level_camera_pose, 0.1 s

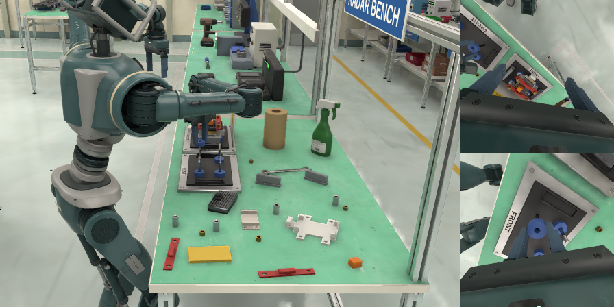R -87 660 1680, 1 100 0, 72 -1 70, 33. L -261 457 1856, 0 100 0, -56 0 83, 110. Base. Camera 1619, 1 39 92, 100 -3 0
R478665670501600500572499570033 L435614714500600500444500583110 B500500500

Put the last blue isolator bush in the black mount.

R478666670501600500572499570000
